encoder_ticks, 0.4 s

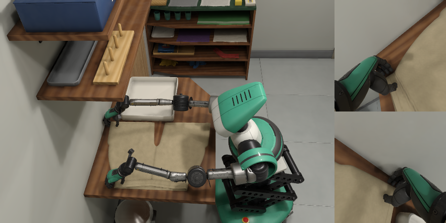R joints 104 26 -50 29 -135 63 -167, 821 -386 18, 2 -1 -100, 96 -26 2, 36, tips 15 21 124, 21 72 125, 4 72 125, -12 73 122, -27 75 109. L joints 104 -2 -46 27 43 -64 7, 816 41 17, 1 -1 -100, -96 26 -1, 37, tips 15 -21 124, 21 -72 125, 4 -72 125, -12 -73 122, -27 -75 109. Torso joints 77. Base. Camera 591 1082 1552, -6 -70 -71, -98 16 -7
3234,2345,1482,2377,517,2764,153,36,15,21,124,21,72,125,4,72,125,-12,73,122,-27,75,109,3234,2023,1520,2359,2534,1323,2132,37,15,-21,124,21,-72,125,4,-72,125,-12,-73,122,-27,-75,109,77,0,0,2048

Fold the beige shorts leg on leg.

3233,2340,1481,2364,517,2755,150,36,15,21,124,21,72,125,4,73,125,-12,72,122,-27,75,109,3233,2019,1519,2351,2533,1330,2130,36,15,-21,124,21,-73,125,4,-72,125,-12,-73,122,-27,-75,109,77,0,0,2048
